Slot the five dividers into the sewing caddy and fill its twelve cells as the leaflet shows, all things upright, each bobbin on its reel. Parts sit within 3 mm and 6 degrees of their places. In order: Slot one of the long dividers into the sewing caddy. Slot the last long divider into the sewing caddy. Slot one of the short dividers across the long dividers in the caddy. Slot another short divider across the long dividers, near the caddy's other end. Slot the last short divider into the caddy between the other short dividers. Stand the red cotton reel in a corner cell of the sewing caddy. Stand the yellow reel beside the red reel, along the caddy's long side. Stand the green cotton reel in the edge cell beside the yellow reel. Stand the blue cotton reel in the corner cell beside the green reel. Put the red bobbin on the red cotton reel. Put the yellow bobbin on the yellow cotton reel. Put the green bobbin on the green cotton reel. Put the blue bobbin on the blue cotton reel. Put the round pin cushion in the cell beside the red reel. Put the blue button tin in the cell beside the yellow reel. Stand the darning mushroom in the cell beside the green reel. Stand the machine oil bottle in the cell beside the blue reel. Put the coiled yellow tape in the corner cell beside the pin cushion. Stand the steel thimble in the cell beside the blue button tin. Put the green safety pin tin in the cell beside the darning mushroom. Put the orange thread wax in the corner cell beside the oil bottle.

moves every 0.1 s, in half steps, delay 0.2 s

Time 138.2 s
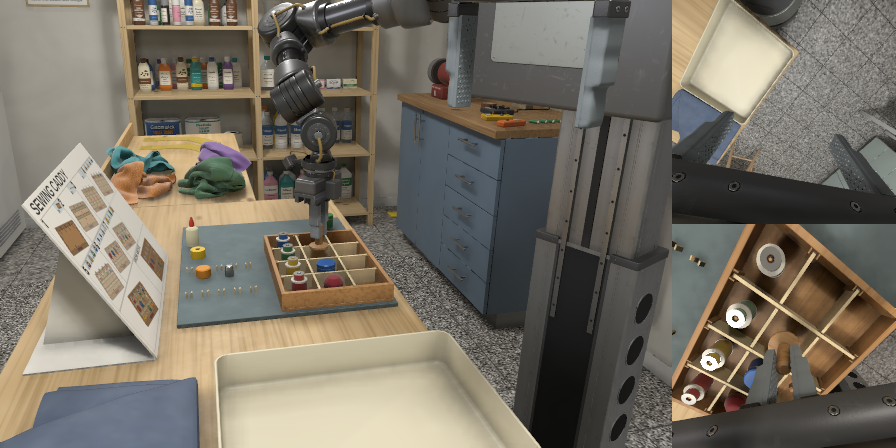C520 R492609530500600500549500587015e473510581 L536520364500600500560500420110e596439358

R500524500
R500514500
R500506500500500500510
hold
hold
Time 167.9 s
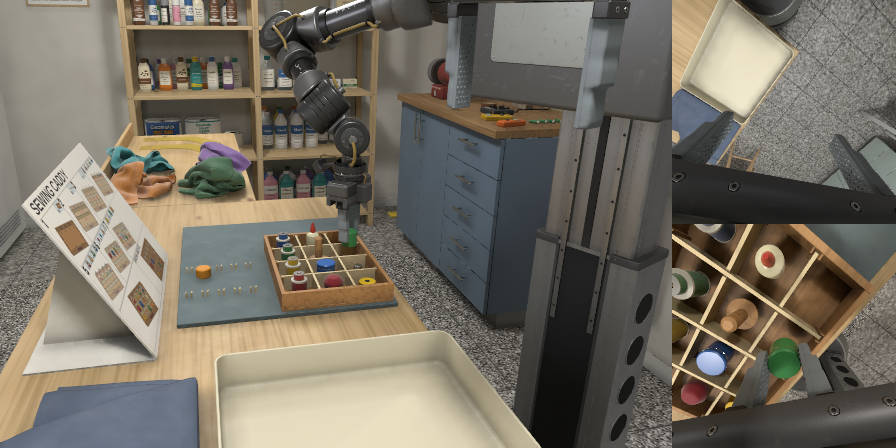C520 R507612534500600500548500587033e473514580 L535520364500600500560500420110e596439358

hold
R500510500
R500522502
R500532502
R500536502
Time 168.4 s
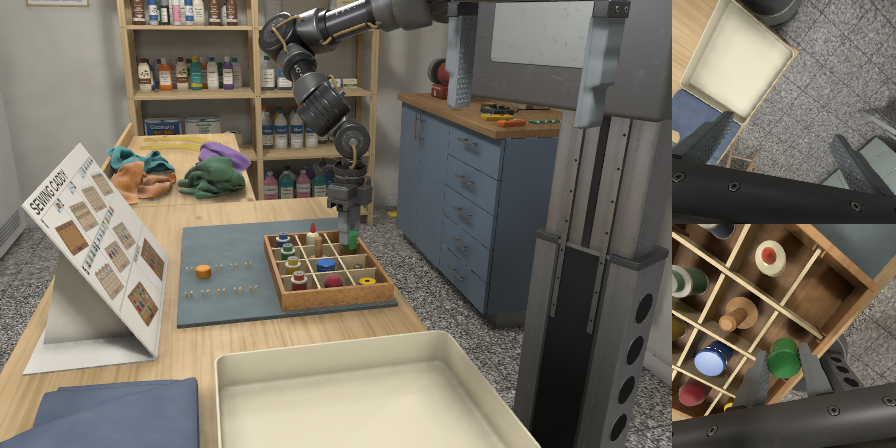C520 R507613534500600500548500587033e473515579 L535520364500600500560500420110e596439358

R500532500
R500524500
R500512500
R500506500500500500510
R500502500500500500507
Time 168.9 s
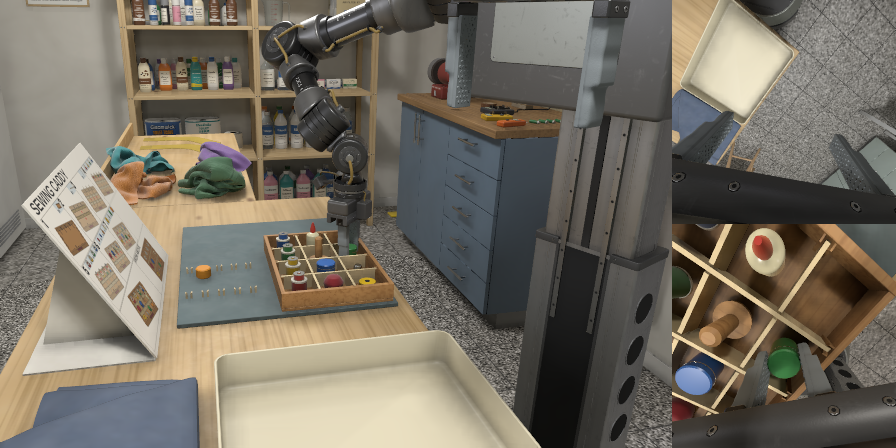C520 R507621534500600500548500588033e475519579 L535520364500600500560500420110e596439358

hold
hold
R500496500
R500482500
R498464500
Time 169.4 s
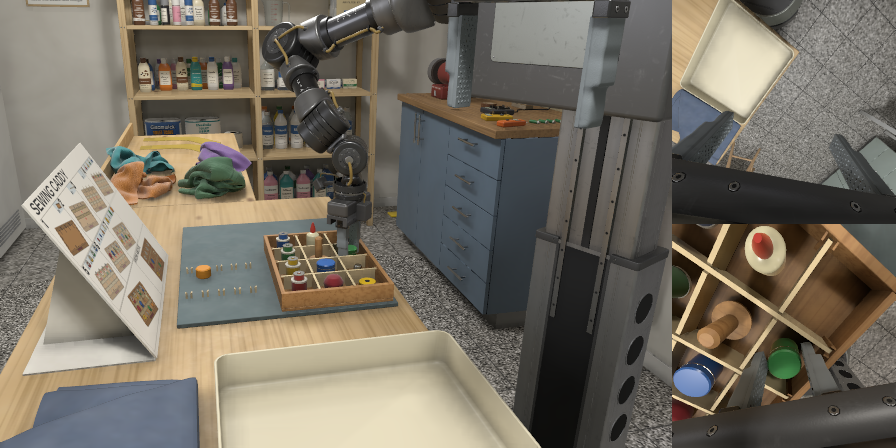C520 R507621534500600500548500588040e475519579 L535520364500600500560500420110e596439358

R491442498500502500500
R480428495500506500500
R451430488500514500500
R425444480500522500500
R405466475502528500500e485454498
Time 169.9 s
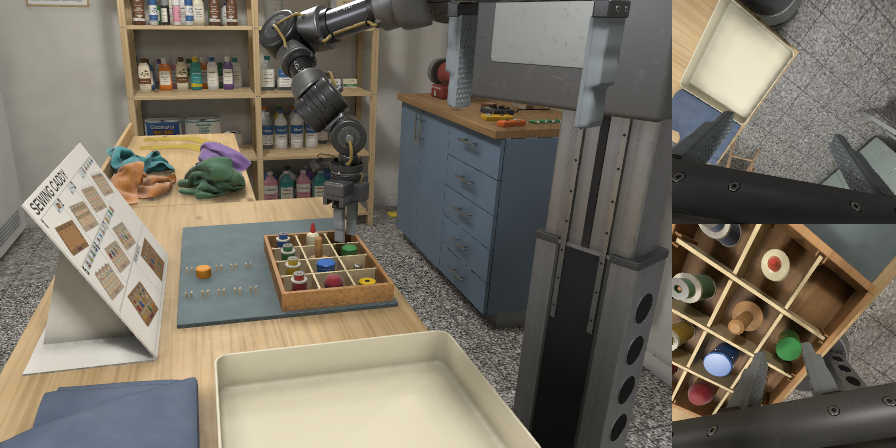C520 R505609533500600499551501586040e474514581 L536520364500600500560500420110e596439358

R397484475502530500506
R392498472500530500500
R392506472500530500500
R392512474500530502500
R392516474500532502500
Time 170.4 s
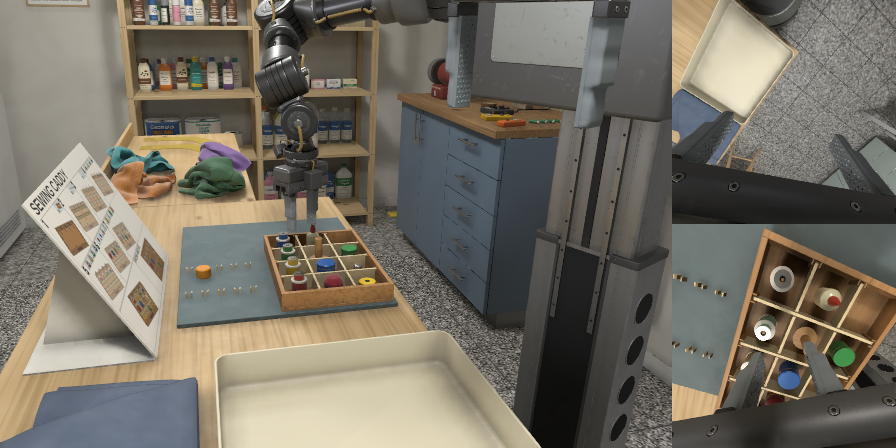C520 R480603527500600500570500571046e471504580 L535520364500600500560500420110e596439358

R392522472500532502500
R394526473500530500500e481510451
R394530473500530500500e479510441
R397532475500528502500
R412534477500526502500
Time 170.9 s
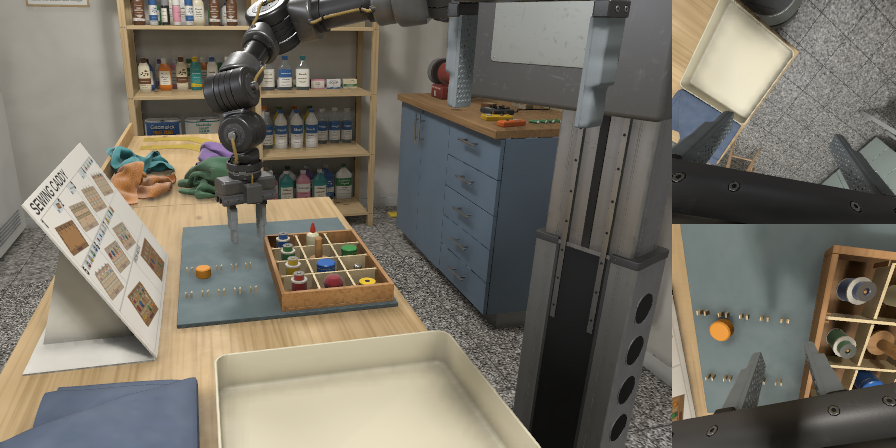C520 R453609521501600500586499550046e467505571 L535520364500600500560500420110e596439358

R427532481500522502500
R448528489500516502500
R467522494499508502500
R485514498
hold
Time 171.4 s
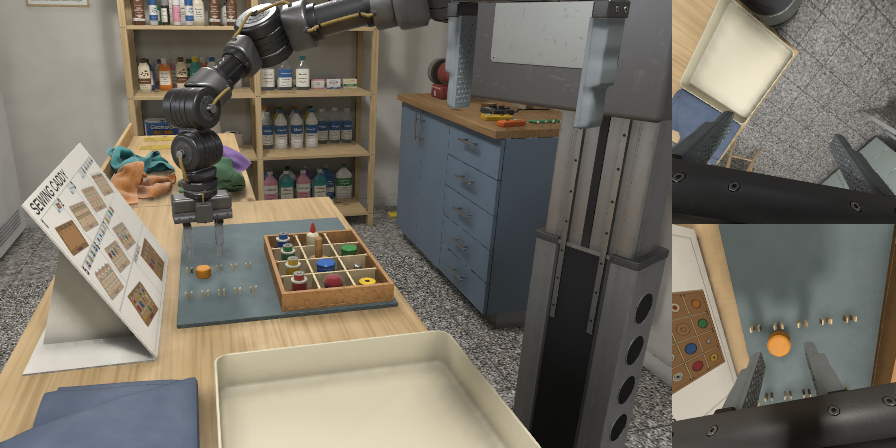C520 R434616516500600500594500533046e463510557 L535520364500600500560500420110e596439358

hold
hold
hold
R502508500502502500500
R502516501
R502524501
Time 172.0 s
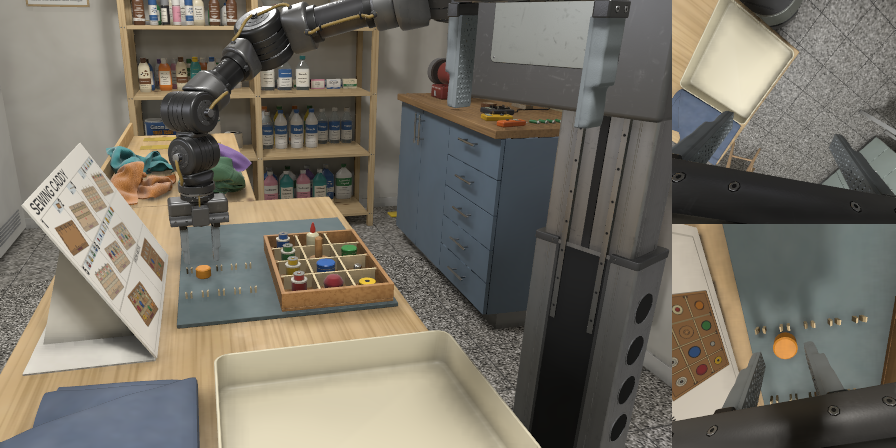C520 R433617516500600500594501533046e463512555 L535520364500600500560500420110e596439358

R500528500
R502526500
R500518500
R500510500
hold
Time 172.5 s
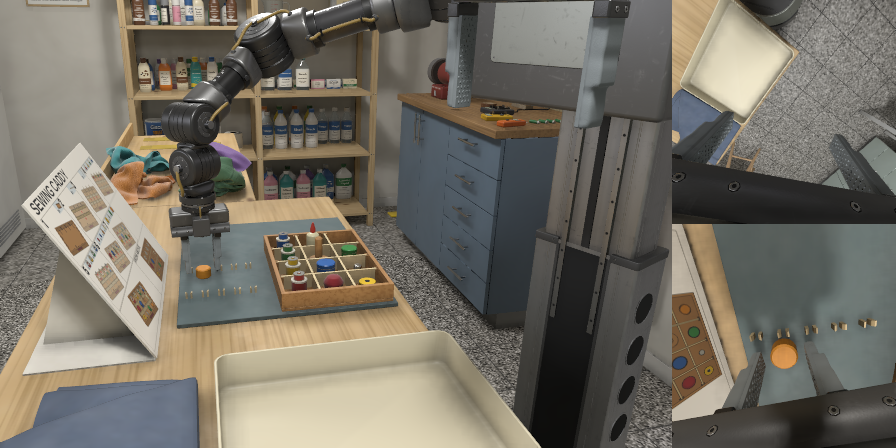C520 R433623516500600500595500532046e464515553 L535520364500600500560500420110e596439358

hold
hold
R500500500500500500460
R500500500500500500460
R500500500500500500460
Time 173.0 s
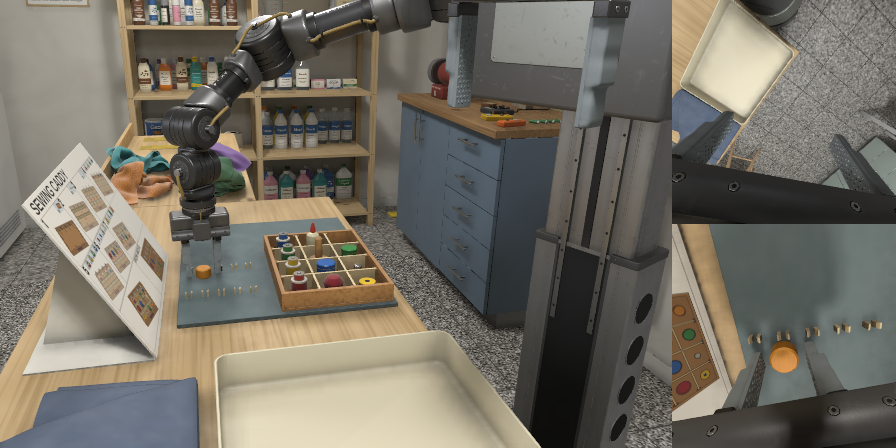C520 R433624516500600500595500532046e464516552 L535520364500600500560500420110e596439358

R500500500500500500471
hold
hold
R502490501
R502474501
R512456505
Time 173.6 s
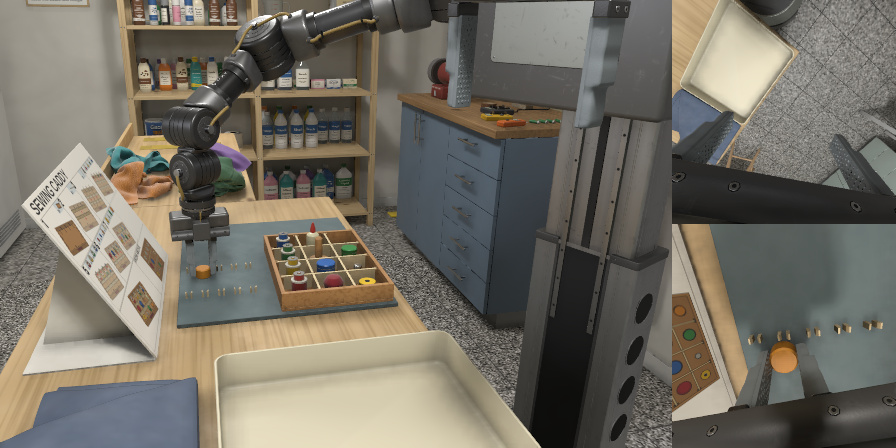C520 R433624516500600500595500532029e464516552 L535520364500600500560500420110e596439358

R531444515
R557440529500502500500
R578446540500504500500
R590452547500504498500e521462583
R597460549500504498500
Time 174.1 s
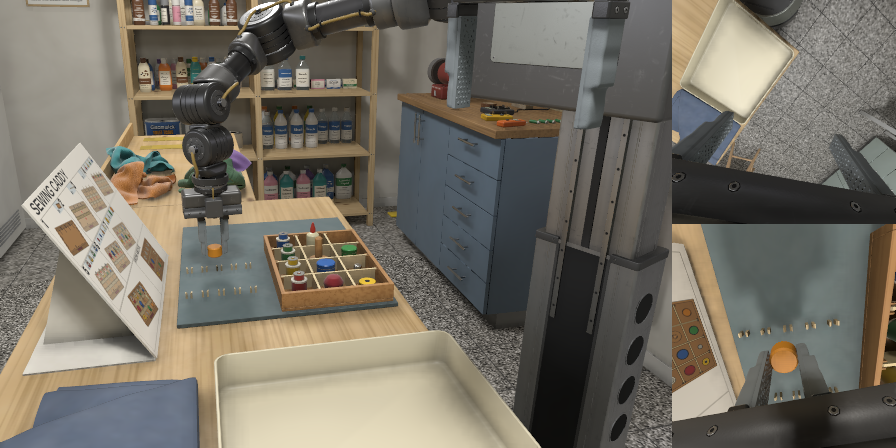C520 R441613520499600500595501531029e465510562 L535520364500600500560500420110e596439358

R599466549500504498500
R604470550500504498500
R602476550500506498500
R604480552
R604488552500504498500
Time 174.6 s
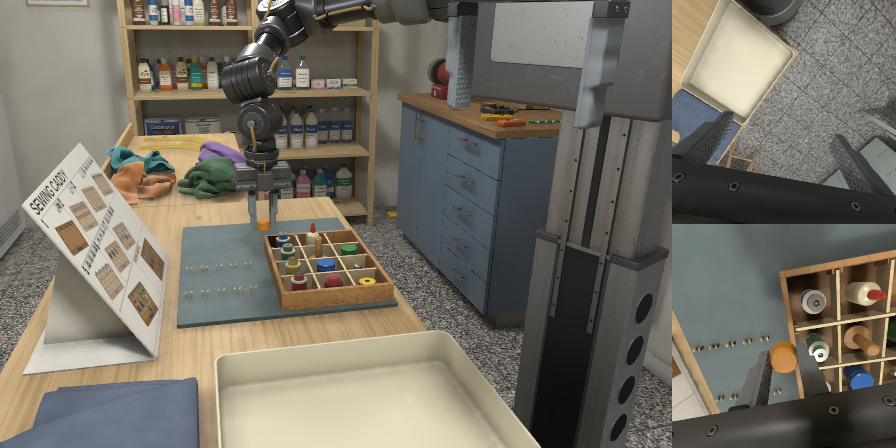C520 R465603532499600500596501528029e472503582 L535520364500600500560500420110e596439358

R602494552500504500500
R602506552500504500500
R600518551500504498500
R588534546500504498500
R569548534
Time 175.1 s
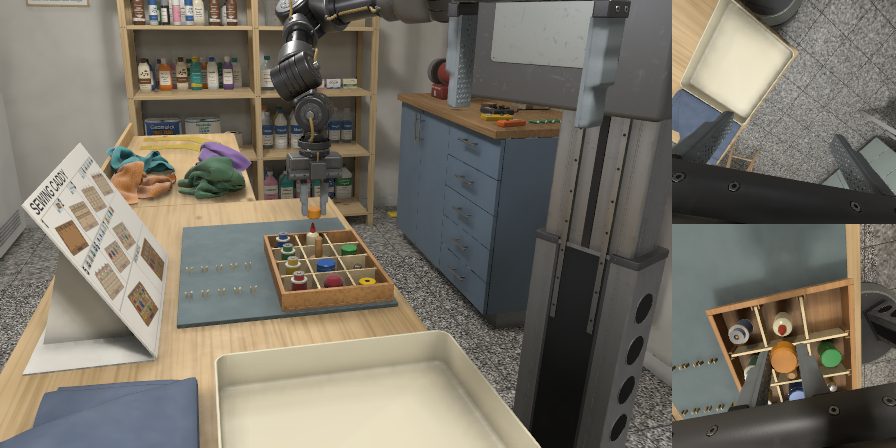C520 R491602545499600500597501524029e481501596 L535520364500600500560500420110e596439358

R545554522500502500500
R521546509e496518491
R507530504
hold
hold
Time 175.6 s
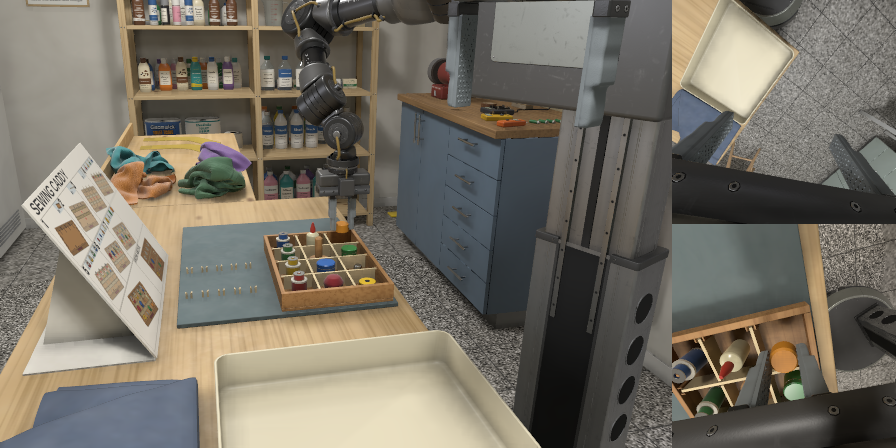C520 R504613551499600500598501522029e484505599 L535520365500600500560500420110e596439358

hold
R500500500
R500502500
R500512500
R500522500
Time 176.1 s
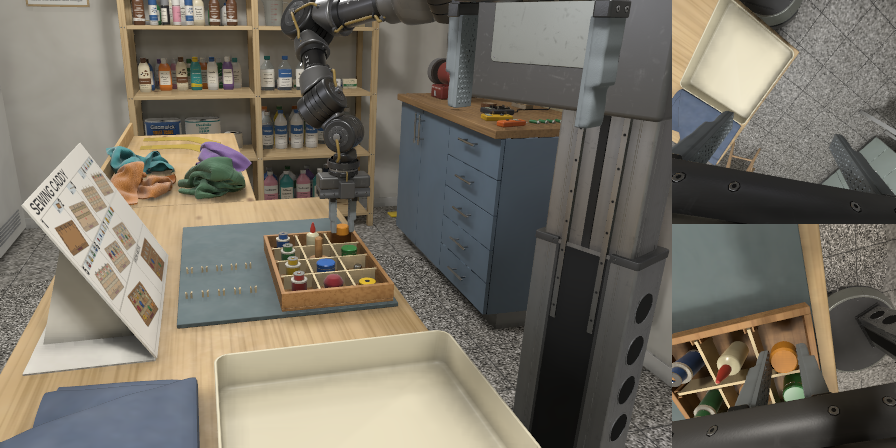C520 R504614551499600500598501522029e484505598 L536520365500600500560500420110e596439358

R500532500
R500536500
R500532500
R500524500
R500514500
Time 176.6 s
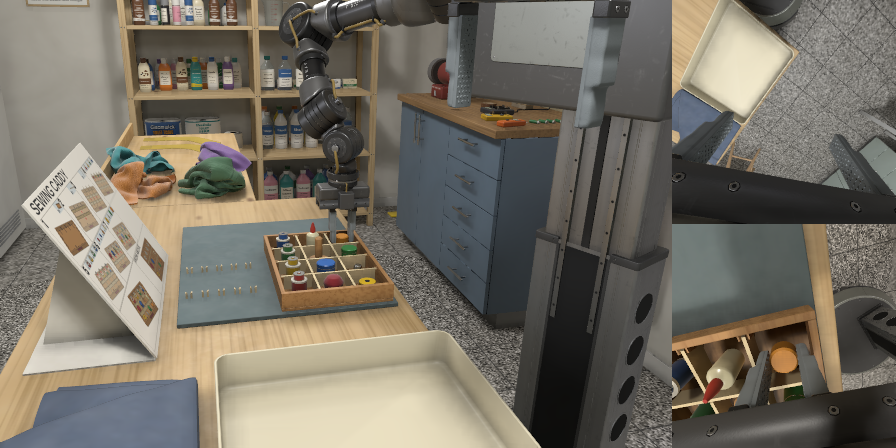C520 R504621551500600500598500522029e483509596 L535520364500600500560500420110e596439358

R500506500500500500510
R500502500500500500507
hold
hold
R500496500
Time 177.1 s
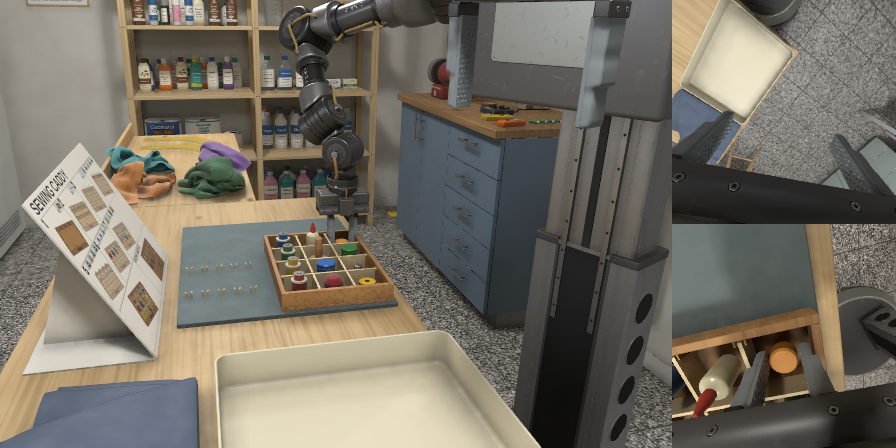C520 R504623551499600500598500522039e483511595 L536520364500600500560500420110e596439358

R500484500
R500468498
R500444498
R496422499
R484408496
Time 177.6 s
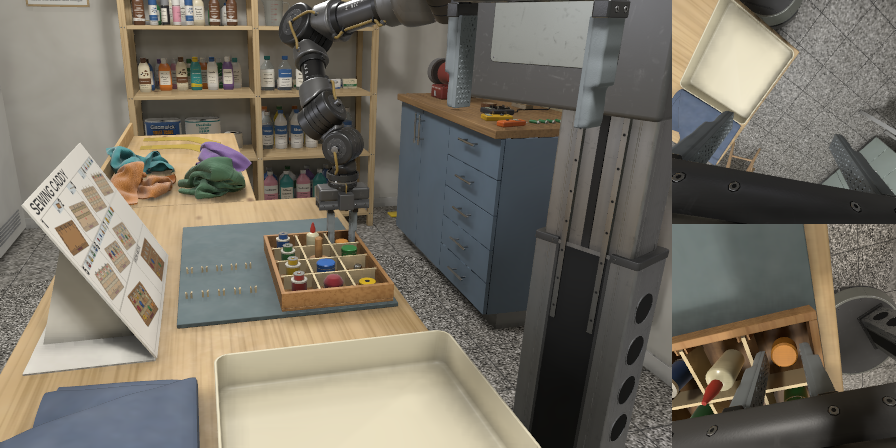C520 R504619551499600500598501522036e483509596 L535520364500600500560500420110e596439358

R474406494
R463408491
R456414491501500498540
R454426489501500498540
R456442491502500500540
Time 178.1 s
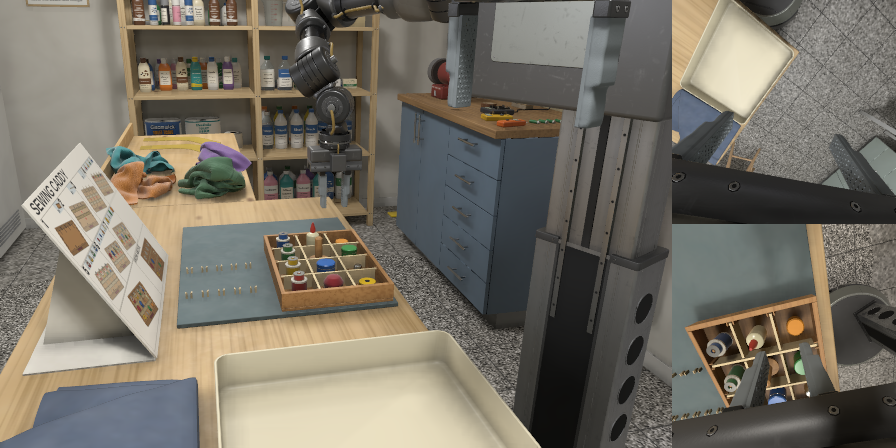C520 R498597550499600499598501522036e486498602 L536520364500600500560500420110e596439358

R467462492502500500540
R476480494500500500540
R487492497500500500540
R494498500500500500530
hold
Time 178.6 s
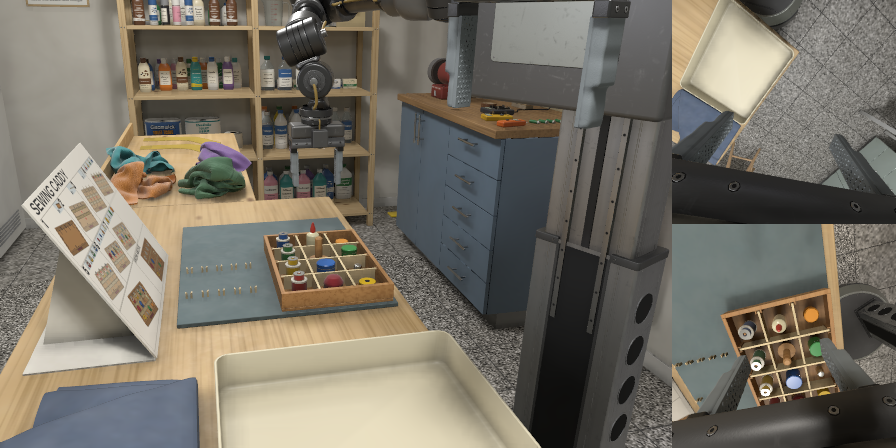C520 R490586548500600500598500522087e487493603 L535520364500600500560500420110e596439358

R500500500
hold
hold
hold
R502502500
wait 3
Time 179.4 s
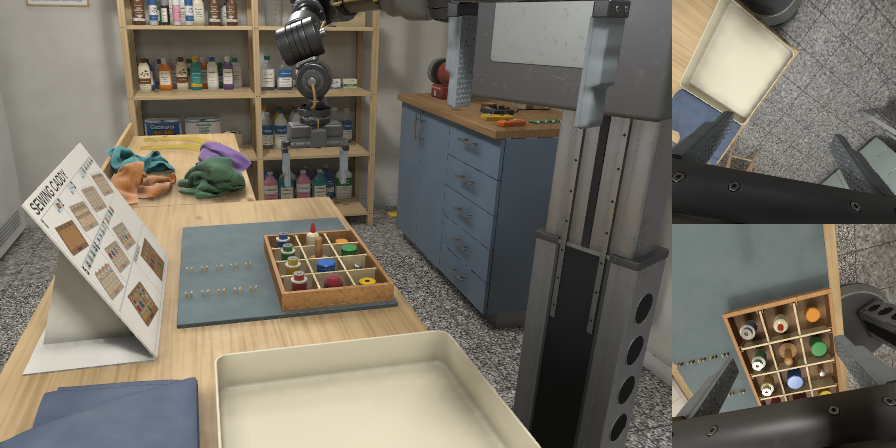C520 R489586548500600500598500522110e487493603 L535520364500600500560500420110e596439358

hold
hold
hold
hold
hold
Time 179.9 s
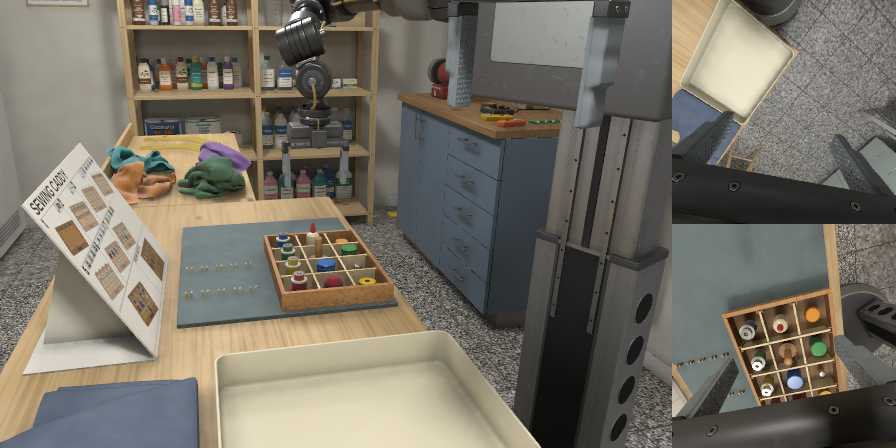C520 R489586548500600500598500522110e487493603 L535520364500600500560500420110e596439358

hold
hold
hold
hold
hold
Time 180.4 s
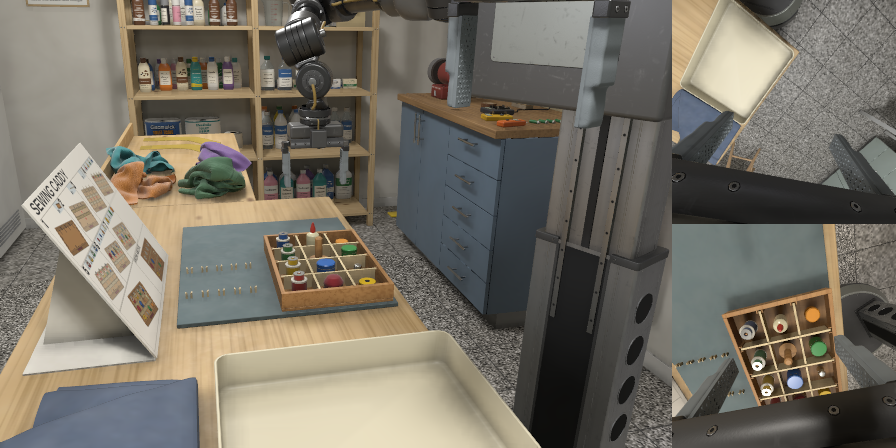C520 R489586548500600500598500522110e487493603 L535520364500600500560500420110e596439358

done
